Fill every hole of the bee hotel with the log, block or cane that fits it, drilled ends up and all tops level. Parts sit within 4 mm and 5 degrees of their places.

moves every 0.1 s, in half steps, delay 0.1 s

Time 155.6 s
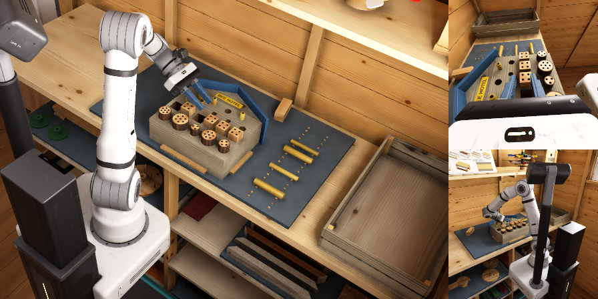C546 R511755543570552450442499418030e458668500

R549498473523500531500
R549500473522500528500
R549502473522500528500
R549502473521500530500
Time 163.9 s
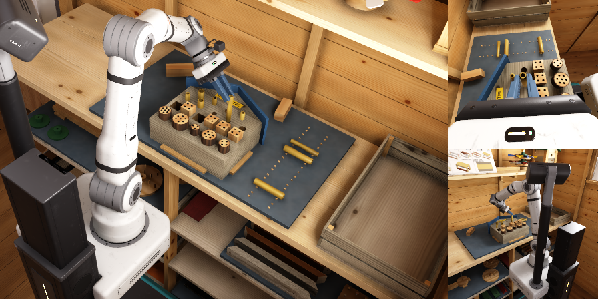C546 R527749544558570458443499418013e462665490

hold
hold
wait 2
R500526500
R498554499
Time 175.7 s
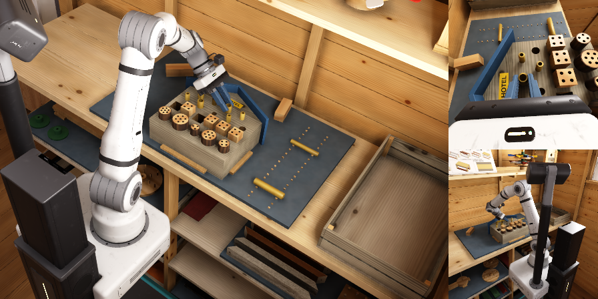C546 R528767555558570459442499418019e468672507

R500500500500500500510
R500500500500500500509
hold
hold
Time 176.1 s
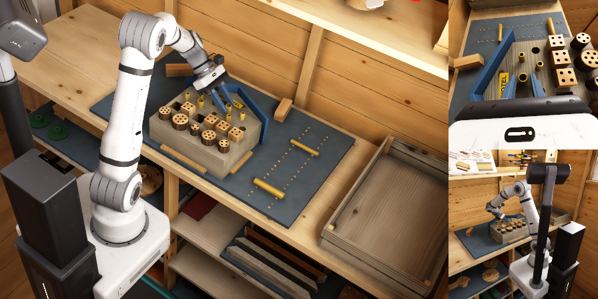C546 R528767555558570459442499418028e468672507

R500494500
R500468500
R504442497501500503500
R520446492506500510500
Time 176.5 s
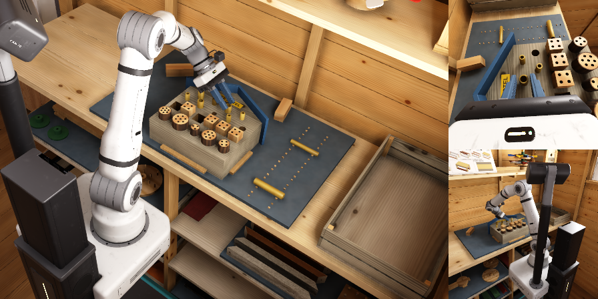C546 R528763555558571459442499418028e467671506

R537466487513500520500
R552480485519500525500
R557488483522500528500
R558492482521500530500
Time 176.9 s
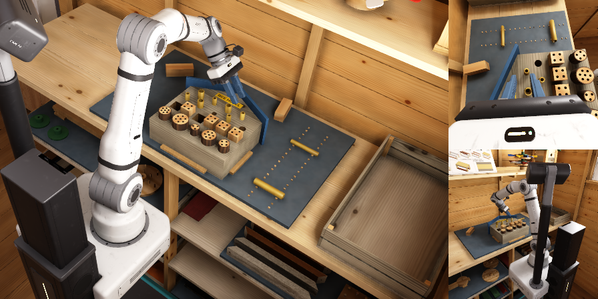C546 R535756553548581465442499418028e469668497

R560498482521500530500
R560500482522500528500
R558502482522500528500
R558502482521500530500
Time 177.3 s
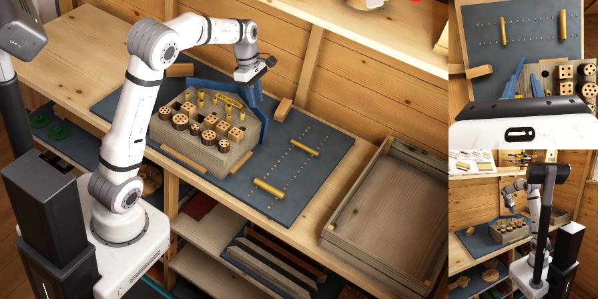C546 R550755548525595481442499418028e476668493

R557504483521500530500
R557506483521500530500
R558506482521500530500
R558514482524500529500
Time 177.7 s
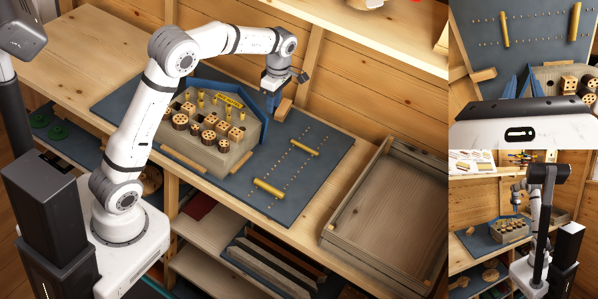C546 R562756544502600497442498418028e487672492

R557524483524500529500
R557534483521500530500
R558542482521500530500
R558546482521500530500
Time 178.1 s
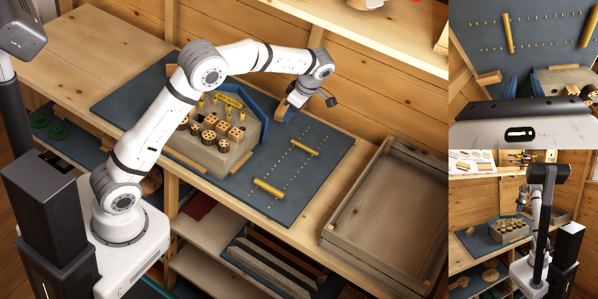C546 R573761541481598512442499418028e504680492

R558544482521500530500
R558546482521500530500
R558546482522500528500
R555546482520500528500
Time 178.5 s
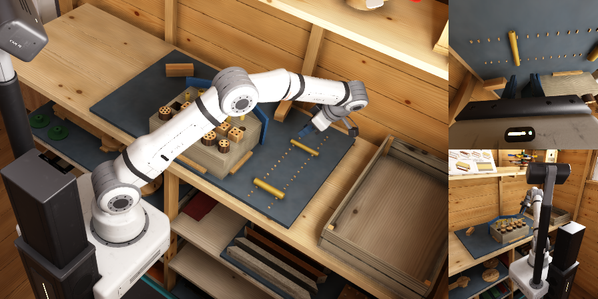C546 R586771537460587527442499418028e524697490

R552546485518500527500
R542546487516502521500
R528540489511502514500
R512520495505500507500
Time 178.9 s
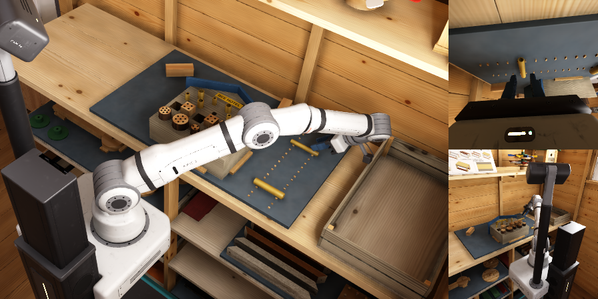C546 R598783533443572539442499418028e541721488

hold
R500500500
R500500500
hold
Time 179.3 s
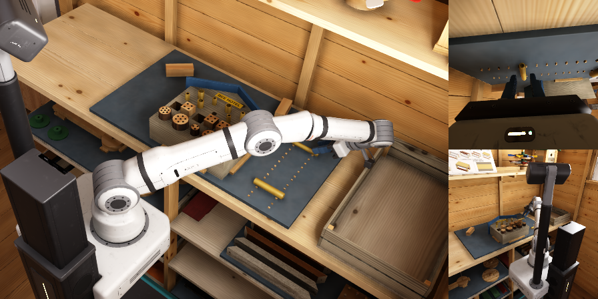C546 R599784533442571540442499418028e544727487

R500502500
R498508499
R500518500
R500522500
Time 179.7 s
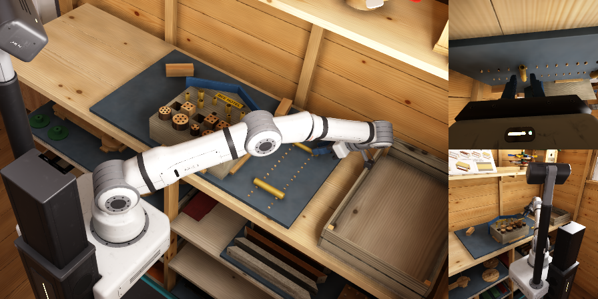C546 R599786533442571540442499418028e544727487

R500522500500500500495
R500514500
R500508500
R500504500
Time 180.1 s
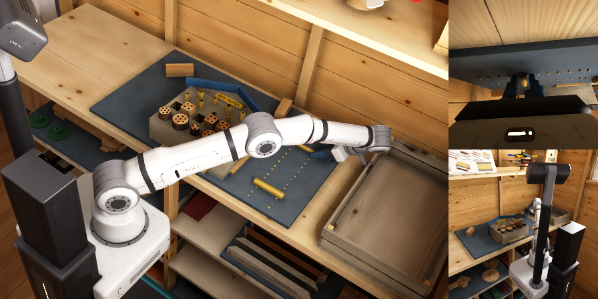C546 R599790533442570540442499418025e545729487

hold
R500500500500500500477
hold
hold
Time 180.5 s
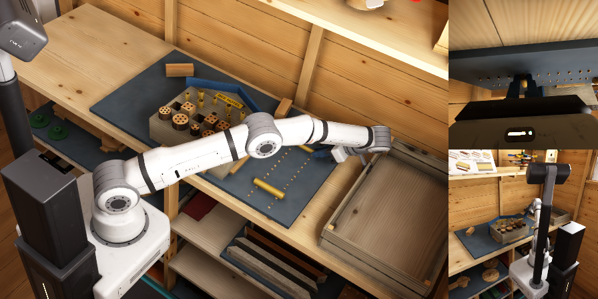C546 R599790533442570540442499418014e545729487

hold
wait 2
R489472504501500494500
R476444508501500485500
R461424512500502473500
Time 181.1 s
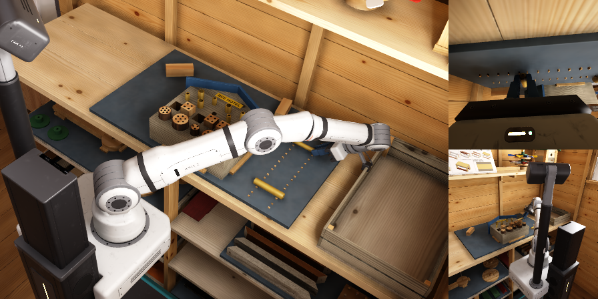C546 R598786534444572541442501418013e543726487

R451422514498502468500
R446420514494502466500
R446420514493504468500
R446420514491504469500
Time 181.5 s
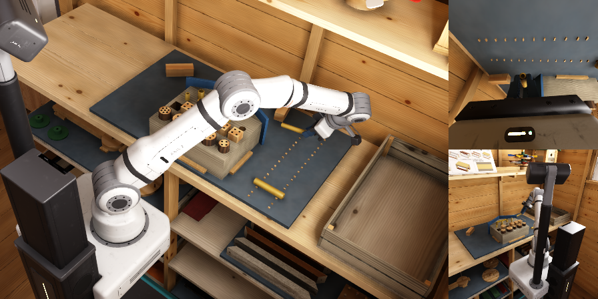C546 R587769537463584540443513419013e526697487

R445420513490506471500
R444422515489506472500
R445426513486506473500
R442440514483506472500
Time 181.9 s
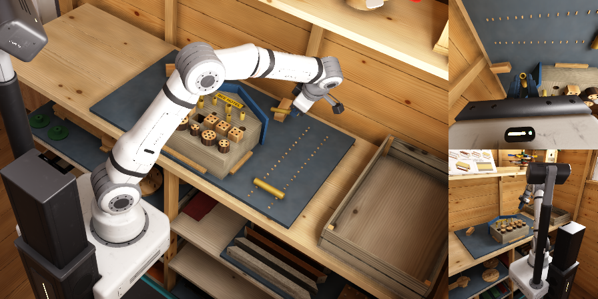C546 R575752540485593534443520420013e503677485

R438454514483506472500
R435468515480506472500
R438476514480508472500
R437480516480508472500
